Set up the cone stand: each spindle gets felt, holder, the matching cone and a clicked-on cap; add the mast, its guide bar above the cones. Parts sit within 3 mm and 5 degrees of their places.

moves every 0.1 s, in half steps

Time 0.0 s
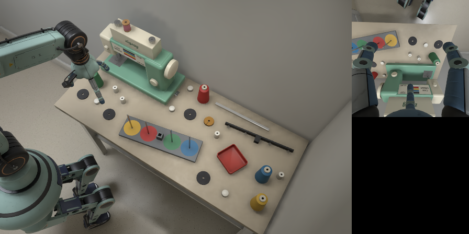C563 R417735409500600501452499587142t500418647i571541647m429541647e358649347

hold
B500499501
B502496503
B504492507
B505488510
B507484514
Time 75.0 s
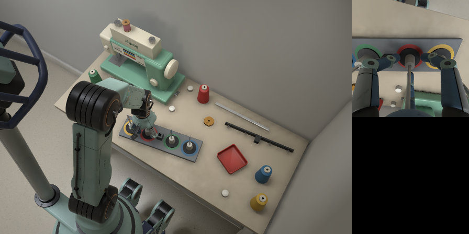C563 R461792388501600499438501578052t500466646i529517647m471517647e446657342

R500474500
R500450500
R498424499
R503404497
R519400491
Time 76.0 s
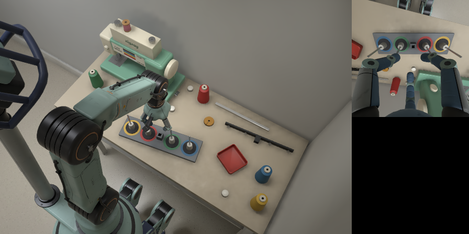C563 R479759381500600500437500578052t500466646i529517647m471517647e438650320

R598490459
R600496460
R600500460498500499500
R600504460
R599506461
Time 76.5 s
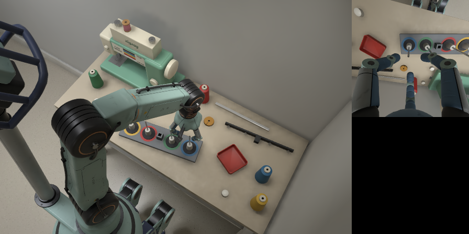C563 R506758370500600499437500578052t500466646i529517647m471517647e445652325

R600508460
R600510460500500500500
R600512460
R600516460
R597516461
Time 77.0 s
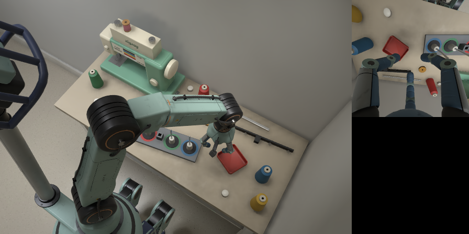C563 R533760358499600500437499578052t500466646i529517647m471517647e461657330

R597516461
R599518461
R597522461
R597522461
R595524460
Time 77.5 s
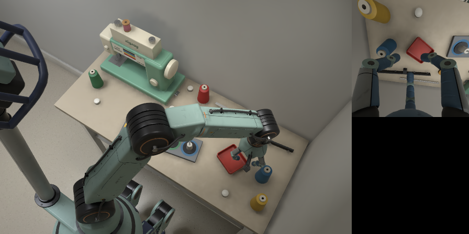C563 R557765349499600500437500578052t500466646i529517647m471517647e481668330

R592528463501500498500
R571528471
R547528481
R524516490
hold
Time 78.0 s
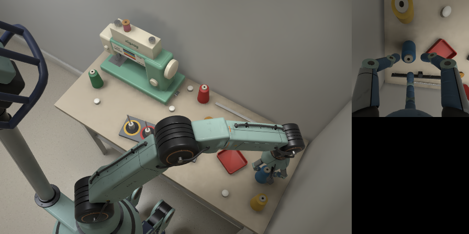C563 R576772340499600500437499578052t500466646i529517647m471517647e495679328

hold
R499500502
hold
hold
R504516502
